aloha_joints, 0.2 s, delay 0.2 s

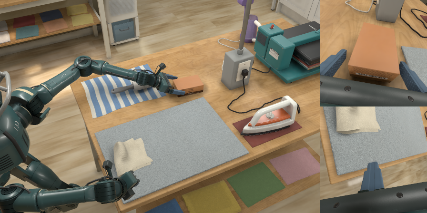R joints 106 3 -106 29 -33 73 58, 651 21 100, 11 68 -73, 56 56 61, 0. L joints 111 71 -121 68 47 -36 -117, 606 677 32, 70 55 -45, 61 -80 -2, 110. Torso joints 221. Camera 990 -559 1129, -27 67 -69, 94 35 -2
[1.942, 1.232, -2.115, 1.183, 0.816, -0.636, -2.051, 1.00, 1.846, 0.055, -1.842, 0.499, -0.577, 1.276, 1.012, 0.00, 0.221]

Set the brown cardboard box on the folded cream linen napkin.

[1.891, 1.130, -2.120, 0.991, 1.046, -0.595, -2.224, 1.00, 1.847, 0.056, -1.842, 0.502, -0.577, 1.274, 1.013, 0.00, 0.221]
